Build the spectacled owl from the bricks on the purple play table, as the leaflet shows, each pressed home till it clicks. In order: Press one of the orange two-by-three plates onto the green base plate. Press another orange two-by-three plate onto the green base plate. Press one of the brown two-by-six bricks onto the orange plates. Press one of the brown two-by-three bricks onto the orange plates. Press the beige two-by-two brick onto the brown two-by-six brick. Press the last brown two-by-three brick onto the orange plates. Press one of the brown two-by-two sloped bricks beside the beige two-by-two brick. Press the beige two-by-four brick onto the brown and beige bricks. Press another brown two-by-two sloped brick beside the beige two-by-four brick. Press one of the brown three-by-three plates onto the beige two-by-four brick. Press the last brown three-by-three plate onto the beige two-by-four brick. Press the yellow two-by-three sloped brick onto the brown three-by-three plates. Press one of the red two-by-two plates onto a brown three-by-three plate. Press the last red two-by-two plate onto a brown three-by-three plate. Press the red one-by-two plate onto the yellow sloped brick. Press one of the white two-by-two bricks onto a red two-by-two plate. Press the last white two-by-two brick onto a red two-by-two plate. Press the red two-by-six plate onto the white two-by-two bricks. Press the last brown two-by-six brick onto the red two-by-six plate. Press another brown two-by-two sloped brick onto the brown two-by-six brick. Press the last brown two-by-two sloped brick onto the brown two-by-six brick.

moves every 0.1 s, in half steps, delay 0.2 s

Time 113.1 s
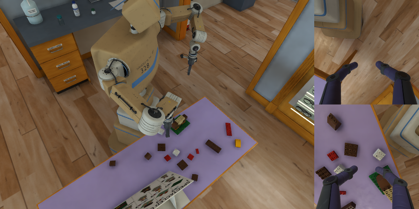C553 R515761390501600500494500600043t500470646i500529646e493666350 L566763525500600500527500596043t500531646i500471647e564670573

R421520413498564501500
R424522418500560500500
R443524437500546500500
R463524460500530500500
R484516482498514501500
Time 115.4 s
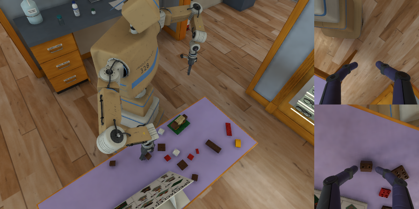C553 R490777362499600500562501578040t500472646i500528646e457674335 L566762525500600500527500596043t500531646i500471647e564670573

Rt500503501i500497501
R498498501500500500500t500504501
Rt500499500i500499500
Rt500511496i500484494
Rt500523490i500469485
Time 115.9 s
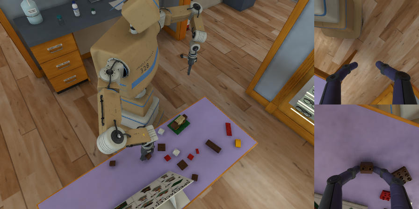C553 R491779362500600500562500578029t500477647i500522647e457675335 L566762525500600500527500596043t500531646i500471647e564670573

Rt500531485i500459477
hold
R498496501i500459477
R498494501
R498488501
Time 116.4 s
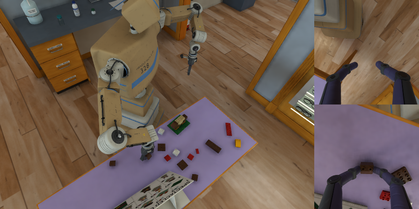C553 R491779362500600500562500578025t500479645i500521645e458675335 L566762525500600500527500596043t500531646i500471647e564670573

R500470504500498500500
R508452512500494500500
R530444533500480500500
R550448556500464500500e577476513
R570456576500452500500
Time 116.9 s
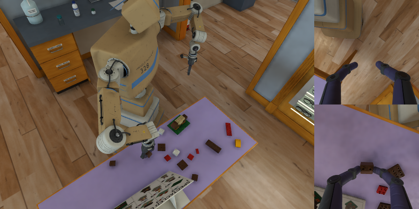C553 R492772363500600500560500580025t500479645i500521645e457673335 L566762525500600500527500596043t500531646i500471647e564670573

R580462589498444501500
R584466596498440501500
R584468596500438500500
R583468594500440500500
R584470596500438500500e601478588
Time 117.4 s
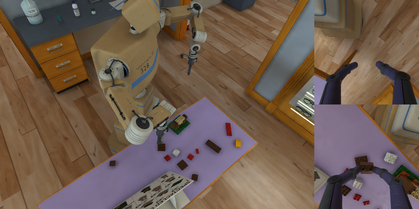C553 R511762384500600499518501598025t500479645i500521645e483668344 L566762525500600500527500596043t500531646i500471647e564670573

R584476596502440499500e590478592
R586482595502440499500
R585490593502440499500
R582496592502442499500
R575506585502446499500
